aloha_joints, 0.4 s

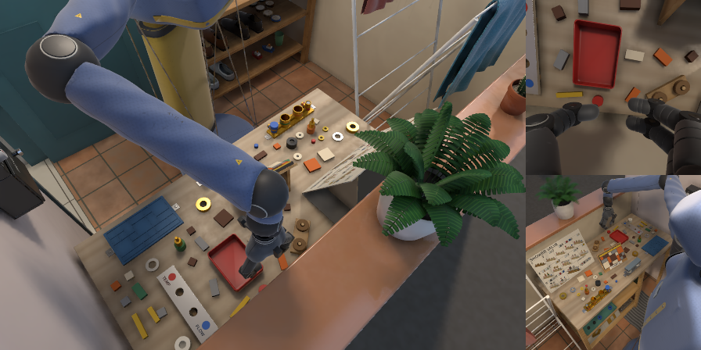R joints 87 79 -105 79 -71 3 25, 625 -826 129, 2 2 -100, 41 91 3, 40, tips 0 -33 159, 15 31 160, -15 30 160. Torso joints 814. Base. Camera 721 -1112 1009, -19 51 -84, 93 36 1
[1.525, 1.383, -1.841, 1.383, -1.236, 0.061, 0.434, 0.27, 0.000, -0.033, 0.159, 0.015, 0.031, 0.160, -0.015, 0.030, 0.160, 0.814, 0.000, 0.000, 0.000]

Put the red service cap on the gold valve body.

[1.401, 1.299, -1.871, 1.178, -1.085, 0.129, 0.183, 0.27, 0.000, -0.032, 0.159, 0.015, 0.031, 0.160, -0.015, 0.030, 0.160, 0.814, 0.000, 0.000, 0.000]
